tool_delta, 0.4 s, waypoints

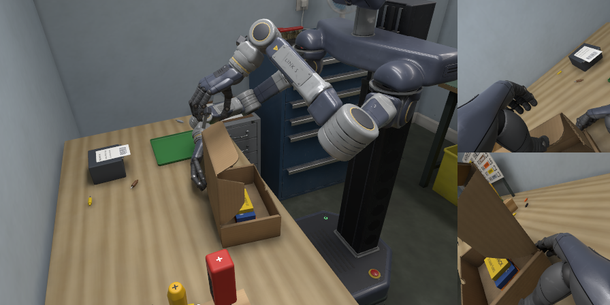R -72 620 840, 65 47 -60, -71 8 -70, 96, tips 15 -12 123, 21 105 124, 4 106 125, -13 107 122, -28 104 102. L -68 382 792, -16 99 -1, 96 16 23, 54, tips 15 -13 124, 21 -81 126, 4 -81 126, -12 -82 122, -27 -84 109. Base. Camera 1480, -3 54 84, 100 6 0

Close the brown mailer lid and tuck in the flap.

R500500500500500500500t500500500i500500500m500500500l500500501 L499487510496497501501t500500500i500500500m499500500r500500500l500500500 B501499500
